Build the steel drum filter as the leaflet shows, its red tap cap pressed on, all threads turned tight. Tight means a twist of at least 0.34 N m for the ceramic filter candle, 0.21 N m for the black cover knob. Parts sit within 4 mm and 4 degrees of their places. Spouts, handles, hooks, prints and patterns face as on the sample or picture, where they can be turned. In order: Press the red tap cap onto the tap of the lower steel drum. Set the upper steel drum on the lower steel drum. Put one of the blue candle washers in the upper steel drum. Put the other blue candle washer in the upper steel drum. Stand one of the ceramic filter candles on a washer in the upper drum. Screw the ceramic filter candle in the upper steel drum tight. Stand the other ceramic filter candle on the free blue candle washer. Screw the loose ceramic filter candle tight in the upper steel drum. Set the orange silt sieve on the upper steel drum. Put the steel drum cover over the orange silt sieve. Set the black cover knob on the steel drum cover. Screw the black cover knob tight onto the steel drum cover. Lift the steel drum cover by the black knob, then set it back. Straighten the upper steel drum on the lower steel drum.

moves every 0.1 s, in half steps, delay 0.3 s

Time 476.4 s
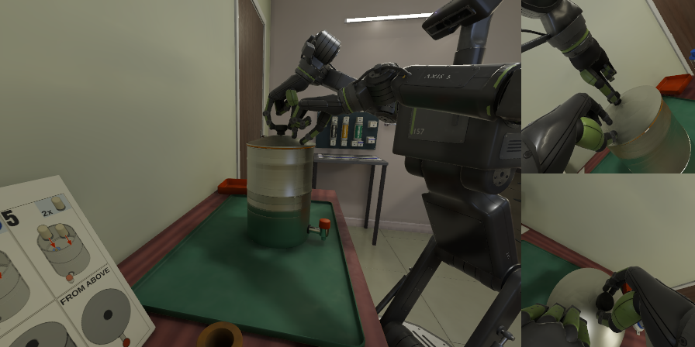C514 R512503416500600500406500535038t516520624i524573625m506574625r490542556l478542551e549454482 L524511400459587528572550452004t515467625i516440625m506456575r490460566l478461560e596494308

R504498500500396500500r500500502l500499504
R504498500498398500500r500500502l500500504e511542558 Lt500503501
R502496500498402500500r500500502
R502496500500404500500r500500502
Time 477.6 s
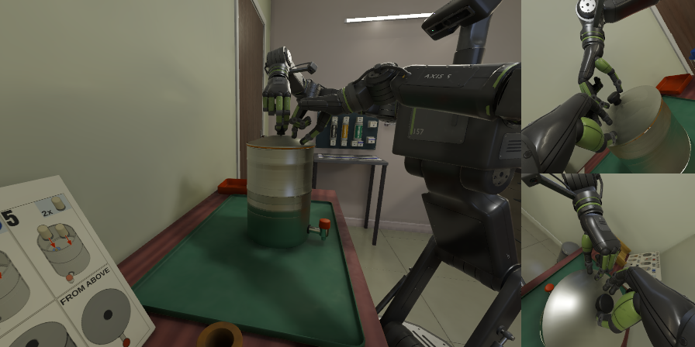C514 R512503416499600501492500400035t515521624i524571625m506572625r490541566l478539559e549474503 L524511400459587528572550452005t515468624i516440625m506456575r490460566l478461560e596494308

R502502498500504500500t502518495i499493498m500493497
R502502498500518500500m500494498r500500497l501500497
R502502498500540500500t502519495i499492498m500491498r500500497
R502502498500566500500l500500498
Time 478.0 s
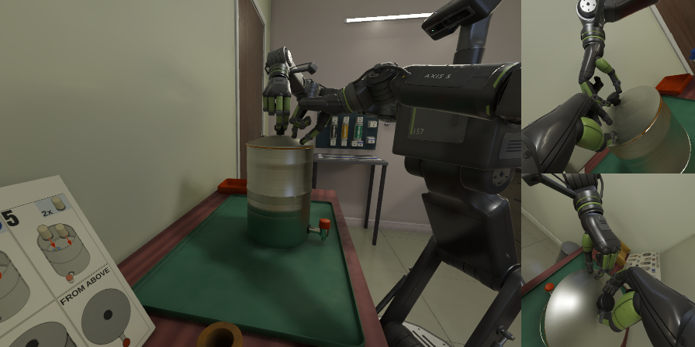C514 R512504416499600500491500400031t515524624i523569625m506571624r490540564l479539558e549473503 L524511400459587528572550452004t514468625i516440625m506456575r490460566l478461560e596494308

R502502498500584500500r500500497l500500498
R502502500500592500500l500500498 Lt502502500
R502502500500596500500r500501497l500501498e503454480
R502502500502598500500
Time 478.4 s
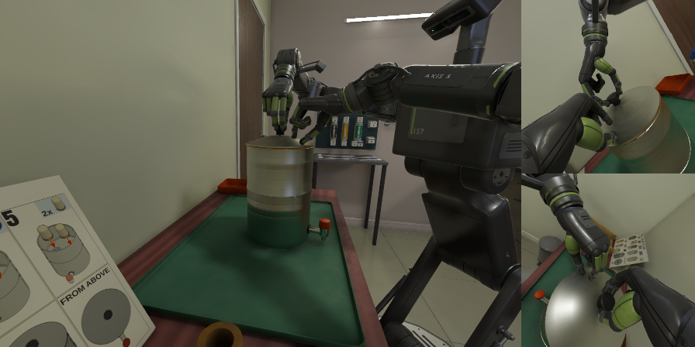C514 R512504416499600501456500410029t515525623i523568624m506571624r490540560l479539555e551471506 L524511400459587528572550452004t514467625i516440625m506456575r490460566l478461560e596494308

R502502502502606500500 Lt502502501
R502502502500608500500m500490497r499501499l500501498
R502502502500602500500e486464416
R502502504502592500500
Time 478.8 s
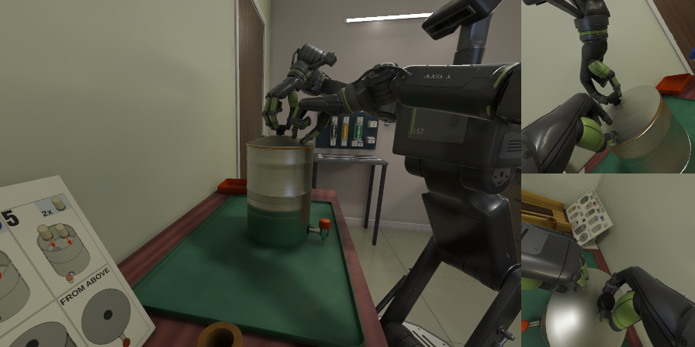C514 R512503416499600500408500461029t515526623i523568625m506571624r490541558l479540553e552462502 L524511400459587528572550452004t515467624i516440625m506456575r490460566l478461560e596494308

R504502504502580500500r500501499
R504502504502558500500t501510498i499495499m499494499 Lt500503500
R504500502t500501500i500499500m500499500r500499500 Lt499503500
Rt500498500i500502500m500502500r500499501
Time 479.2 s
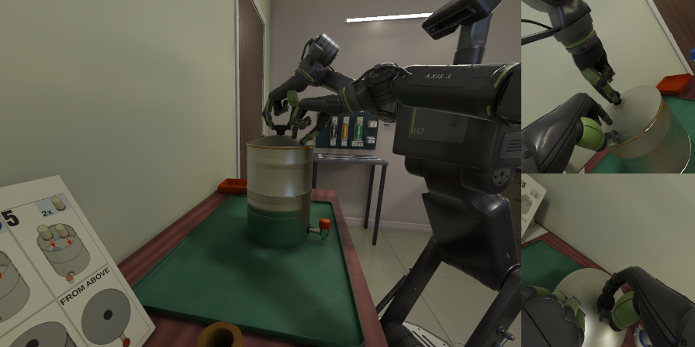C514 R512503416499600500405499531029t515526623i523569625m507571624r490542557l478541551e550455487 L524511400459587528572550452004t517467625i516440625m506456575r490460566l478461560e596494308

R504498504t500496500i500504500m500504500 Lt498503501
R504498504500486500500t500493500i500506500m500505500r500500502l500499501
R502496502500464500500t500493500i500507500m500505500r500499504l500498505e505500530
R502498502500442500500i500504500m500502500l500499504
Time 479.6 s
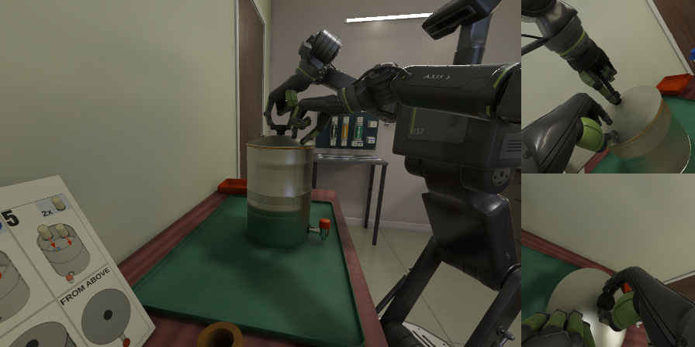C514 R512503416499600500412499547033t515524624i524570625m507573625r490541557l478541551e549454480 L524511400459587528572550452004t516467624i516440625m506456575r490460566l478461560e596494308

R502498502500422500500
R502498500500406500500t500499501r500500505l501500502 Lt499503500
R502496500500398500500e514536578
R502498502500396500500r500500504
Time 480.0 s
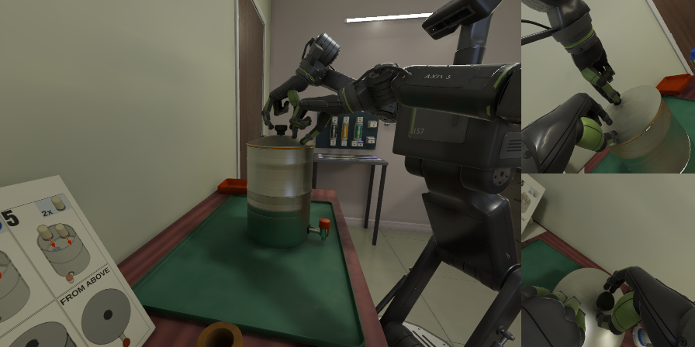C514 R512503416499600501401499517045t515517624i524577625m506578625r490540561l478540555e550454486 L524511400459587528572550452004t515467625i516440625m506456575r490460566l478461560e596494308

R502498500500400500500r500500502l500500502
R502498500500404500500
R502498500498406500500l500500502
R502498500498408500500e490532496
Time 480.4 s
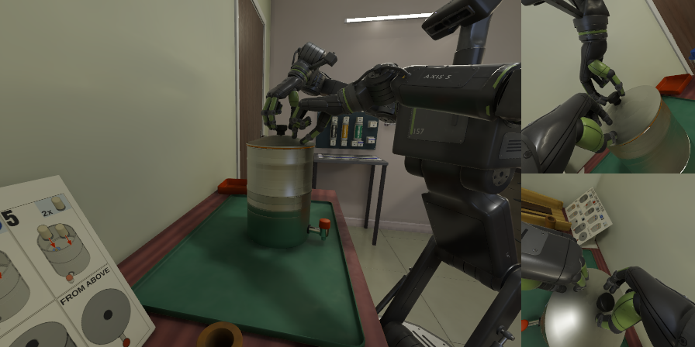C514 R512503416499600501417500445046t515516625i524577625m506578625r490540565l479539557e552462502 L524511400459587528572550452004t515468624i516440625m506456575r490460566l478461560e596494308

R502498500500418500500
R502498498500436500500t500507500i500494501m500494501l500500501 Lt500502501
R502498498500466500500t500512500i500489501m500489501
Rt500504500i500495500m500495500
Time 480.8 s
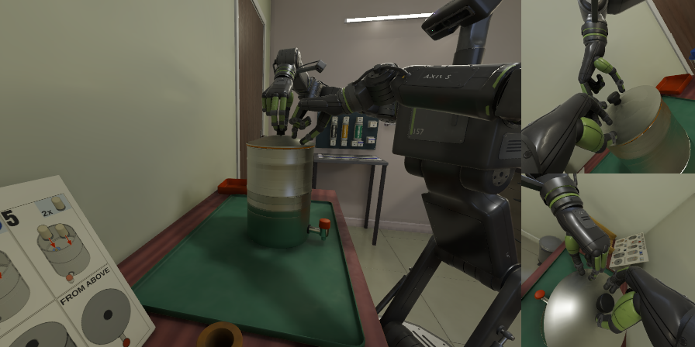C514 R512503416499600501471500404046t515516625i524577625m506578625r490540566l478539559e551471506 L524511400459587528572550452005t515468624i516440625m506456575r490460566l478461560e596494308

R504498500t500505499i500501499m500501499r500500499l501500499 Lt500502501
R504498500500504500500t501512497i499500499m500500498r500500497l501500498
R504500500t502520494i499495498m500495497l501500497
R504500498500508500500r500500497
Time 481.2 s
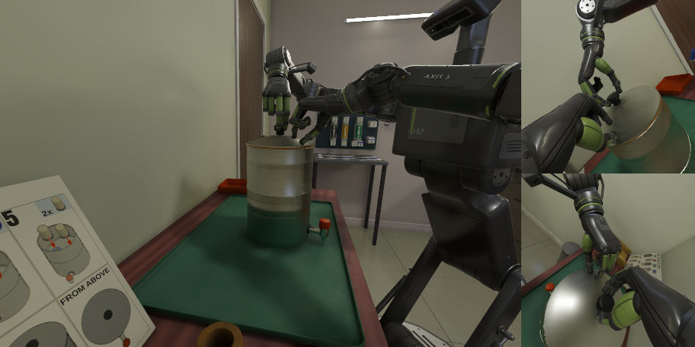C514 R512503416499600501493500400034t514521625i524569625m506570626r490540566l478539559e549473503 L524511400459587528572550452004t515467624i516440625m506456575r490460566l478461560e596494308

R502502498500528500500t503520495i500492499m499489498r500500497l501500498
R502502498500550502500t503519495m499489498r500500497l500500498
R504500498500572502500r500500497l500500498e514468514
R502502498500588500500i499493498r500500497l500500498 Lt502502500
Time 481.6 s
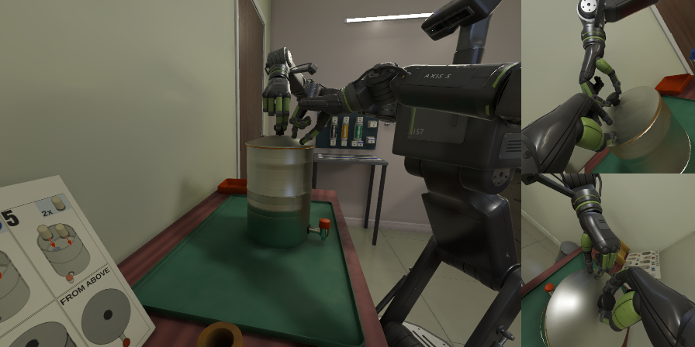C514 R512504416500600500487500401030t514526623i523569624m506572624r490540563l479539557e550473503 L524511400459587528572550452004t514468625i516440625m506456575r490460566l478461560e596494308

R502502500500594500500m500489497l500501498
R502502500500596500500r500501498l500501498
R502502502502602500500
R502502502502608500500e488450430
